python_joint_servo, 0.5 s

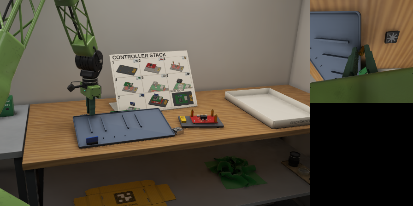R joints -15 35 118 1 28 36, 713 176 870, -2 0 -100, 37 93 0, 18. Torso joints 580. Base. Camera -244 -797 1402, 78 52 -33, 56 -83 2
arm.servo_j([-0.260, 0.608, 2.064, 0.019, 0.490, 0.625])
arm.gripper.move(0.018)
torso.move(0.580)
base.move(0.000, 0.000, 0.000)

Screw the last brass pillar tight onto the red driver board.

arm.servo_j([-0.143, 0.640, 1.969, -0.001, 0.566, -0.090])
arm.gripper.move(0.007)
